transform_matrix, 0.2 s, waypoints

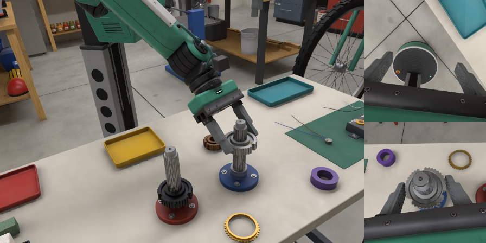R 633 -605 107, 62 -34 -71, -48 -88 0, 69. L 578 -26 256, 0 0 -100, 0 -100 0, 110. Camera 717 -1095 457, -34 79 -52, 93 35 -7
right matrix: 0.623 -0.478 0.619 0.633 -0.338 -0.878 -0.338 -0.605 0.706 0.001 -0.709 0.107; gripper: 0.069
left matrix: 1.000 0.000 -0.002 0.578 0.000 -1.000 0.002 -0.026 -0.002 -0.002 -1.000 0.256; gripper: 0.110

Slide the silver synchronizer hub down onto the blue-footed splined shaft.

right matrix: 0.610 -0.486 0.626 0.633 -0.344 -0.874 -0.343 -0.605 0.714 -0.006 -0.700 0.077; gripper: 0.059
left matrix: 1.000 0.000 -0.001 0.577 0.000 -1.000 0.001 -0.025 -0.001 -0.001 -1.000 0.256
